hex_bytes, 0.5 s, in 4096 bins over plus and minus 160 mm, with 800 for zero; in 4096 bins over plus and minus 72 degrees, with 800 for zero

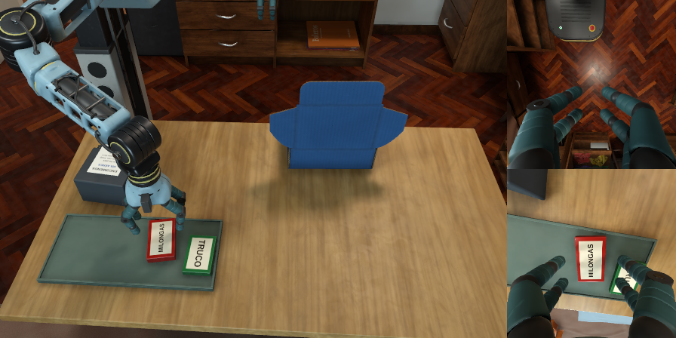R -213 725 548, -1 100 0, 99 1 10, 71, tips 18 -44 131, 19 44 131, -19 44 131, -19 -44 131. L 27 672 1317, 0 100 0, 6 0 100, 26, tips 19 21 131, 19 -21 131, -19 -21 131, -19 21 131. Base. Camera 802, -2 73 69, 100 2 0

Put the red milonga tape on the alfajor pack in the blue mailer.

7B37FEA1C8008008005B9800800800800800800800800800800800800800800800800800800C40800800800800800800800800800800800800800800800
